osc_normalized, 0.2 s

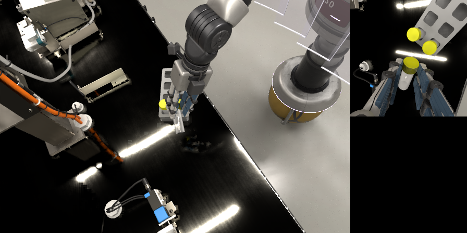R 778 64 155, 43 5 -90, -89 18 -41, 29. Camera 858 365 807, -8 -40 -91, -86 49 -13

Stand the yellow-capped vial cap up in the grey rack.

[-0.067, -0.087, 0.073, -0.207, 0.049, 0.026, 0.70]
